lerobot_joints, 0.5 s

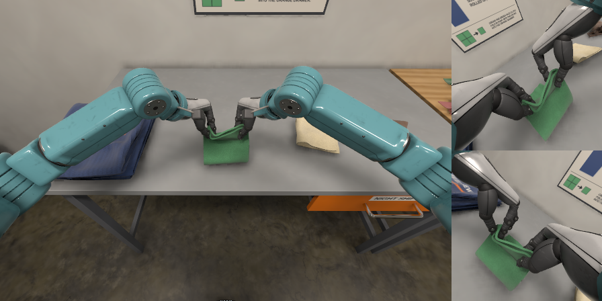R joints 73 28 -62 102 47 -73 53, 564 -39 934, -3 24 -97, 96 27 4, 1, tips 16 35 125, 21 51 126, 4 51 125. L joints 70 29 -59 103 49 -72 51, 560 44 933, -5 -28 -96, -96 28 -4, 2, tips 10 -42 124, 22 -52 126, 5 -66 123. Torso joints 255. Base. Head 0 49. Camera 167 0 1307, 66 0 -75, 0 -100 0
{"right_j1.pos": 72.6, "right_j2.pos": 27.9, "right_j3.pos": -61.5, "right_j4.pos": 102.1, "right_j5.pos": 47.3, "right_j6.pos": -72.7, "right_j7.pos": 53.1, "right_grip.pos": 1, "right_thumb_x.pos": 15.9, "right_thumb_y.pos": 35.1, "right_thumb_z.pos": 124.9, "right_index_x.pos": 21.3, "right_index_y.pos": 50.6, "right_index_z.pos": 125.8, "right_middle_x.pos": 3.9, "right_middle_y.pos": 50.6, "right_middle_z.pos": 125.3, "left_j1.pos": 70.1, "left_j2.pos": 29.1, "left_j3.pos": -58.7, "left_j4.pos": 103.1, "left_j5.pos": 48.5, "left_j6.pos": -72.0, "left_j7.pos": 51.2, "left_grip.pos": 2, "left_thumb_x.pos": 10.0, "left_thumb_y.pos": -42.1, "left_thumb_z.pos": 123.6, "left_index_x.pos": 22.5, "left_index_y.pos": -51.7, "left_index_z.pos": 126.1, "left_middle_x.pos": 4.9, "left_middle_y.pos": -65.7, "left_middle_z.pos": 122.9, "t1.pos": 255.2, "forward.pos": 0.0, "left.pos": 0.0, "turn_left.pos": 0.0, "pan.pos": 0.1, "tilt.pos": 48.7}

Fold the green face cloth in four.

{"right_j1.pos": 78.7, "right_j2.pos": 18.1, "right_j3.pos": -61.5, "right_j4.pos": 77.3, "right_j5.pos": 58.2, "right_j6.pos": -75.0, "right_j7.pos": 40.3, "right_grip.pos": 0, "right_thumb_x.pos": 20.5, "right_thumb_y.pos": 76.0, "right_thumb_z.pos": 103.1, "right_index_x.pos": 17.4, "right_index_y.pos": 22.7, "right_index_z.pos": 110.1, "right_middle_x.pos": 5.2, "right_middle_y.pos": 36.9, "right_middle_z.pos": 117.4, "left_j1.pos": 76.7, "left_j2.pos": 20.2, "left_j3.pos": -58.7, "left_j4.pos": 78.8, "left_j5.pos": 58.9, "left_j6.pos": -74.9, "left_j7.pos": 39.0, "left_grip.pos": 0, "left_thumb_x.pos": 20.2, "left_thumb_y.pos": -80.0, "left_thumb_z.pos": 101.8, "left_index_x.pos": 17.1, "left_index_y.pos": -21.9, "left_index_z.pos": 109.4, "left_middle_x.pos": 4.5, "left_middle_y.pos": -60.8, "left_middle_z.pos": 121.3, "t1.pos": 255.2, "forward.pos": 0.0, "left.pos": -0.1, "turn_left.pos": 0.0, "pan.pos": 0.1, "tilt.pos": 48.7}
